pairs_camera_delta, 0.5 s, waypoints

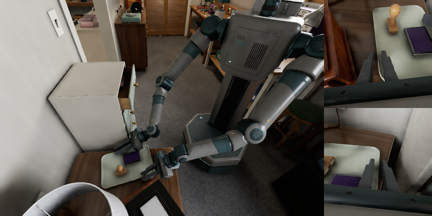R -279 267 893, -87 49 6, -30 -61 74, 20. L -97 370 787, -74 58 34, -29 -73 62, 20. Camera 833, 2 -72 -69

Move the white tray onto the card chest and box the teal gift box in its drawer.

R: position x=+0 y=+1 z=+2 rotation rx=-0.1 ry=+0.0 rz=+0.0 grip=-20 | L: position x=-1 y=+1 z=+1 rotation rx=+0.0 ry=+0.0 rz=+0.0 grip=-20
